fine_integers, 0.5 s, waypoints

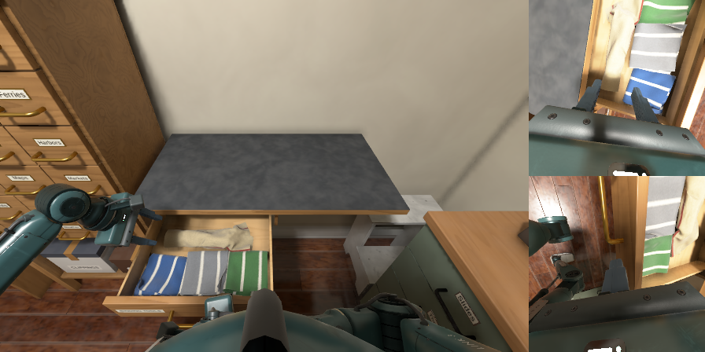R 247 82 831, 38 6 -92, 91 16 38, 0. L 432 289 903, 32 -34 -89, -94 1 -34, 54. Base. Head 0 42. Camera 113 0 1380, 74 0 -67, 0 -100 0
24673,8239,83058,18326,21921,4307,0,43231,28871,90288,-20791,22233,-7510,5416,0,0,0,11,7346

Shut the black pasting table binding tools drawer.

25298,8239,80727,18326,21301,4798,132,43237,28844,90274,-20792,22233,-7511,5416,9,0,1,4,7346
